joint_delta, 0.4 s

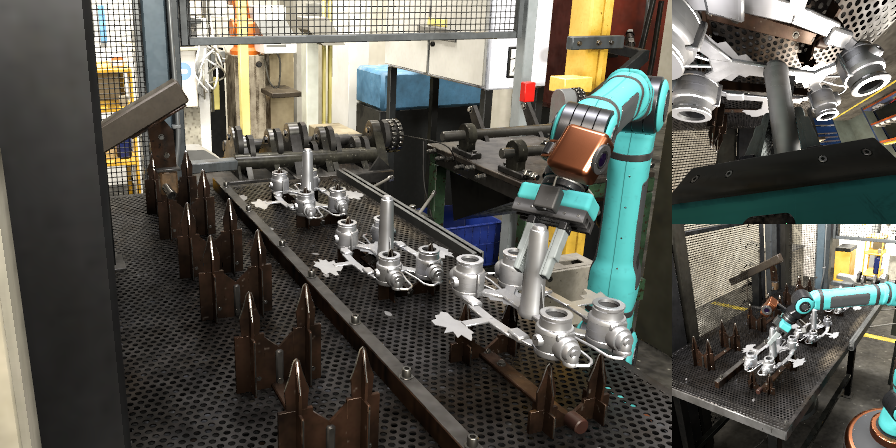R joints -84 -5 96 -8 52 13, 161 674 1085, 17 58 -80, -96 29 0, 30. Camera 33 1710 1480, 37 -87 -31, -92 -40 1

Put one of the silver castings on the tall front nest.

R515516460514522477471
